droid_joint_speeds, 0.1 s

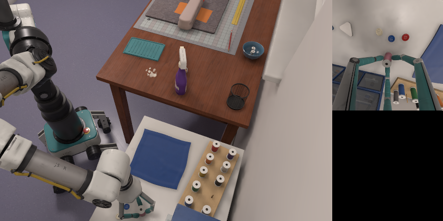R joints 39 134 -75 102 -64 41 124, 228 -725 40, 11 -24 -97, 91 42 0, 27, tips 0 -21 199, 18 10 200, -16 9 200. Torso joints 245. Base. Camera 221 -937 971, 23 50 -84, 91 -41 1

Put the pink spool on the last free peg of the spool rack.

[0.00, 0.00, 0.00, 0.00, 0.00, 0.00, 0.00, 0.94, 0.000, 0.010, 0.000, 0.024, 0.017, 0.001, -0.032, 0.025, 0.001, 0.000, 0.000, 0.000, 0.00]
